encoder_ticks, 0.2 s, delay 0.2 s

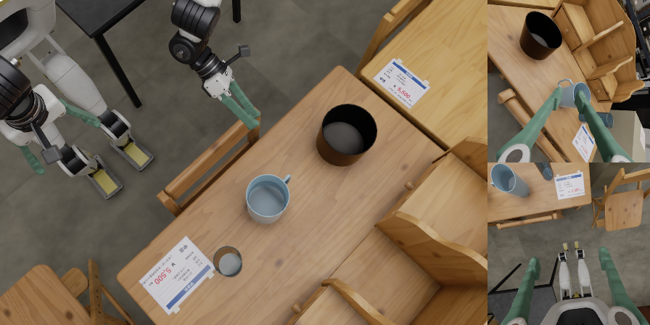R joints 157 7 -99 105 -75 39 -170, 433 -24 499, 0 0 -100, 0 -100 0, 124. L joints 129 54 -128 130 -44 -58 21, 594 345 276, 77 8 -64, 53 -64 56, 27. Torso joints 482. Camera 882 36 1278, -21 20 -96, 70 71 -1
3832,2127,927,3242,1193,2492,115,124,3519,2658,589,3524,1549,1385,2287,27,482

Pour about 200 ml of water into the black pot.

3827,2126,925,3243,1196,2489,116,124,3445,2673,524,3488,1903,1305,1856,27,484
